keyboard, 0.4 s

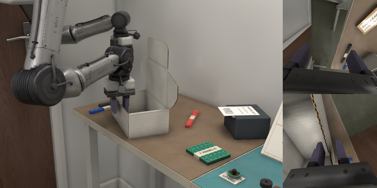R -73 413 1059, -1 100 0, -95 -1 -32, 30. L -87 335 1444, 0 100 0, 62 0 -79, 94. Base. Camera 480, 0 32 95, 100 0 0

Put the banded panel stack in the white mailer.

R> r43
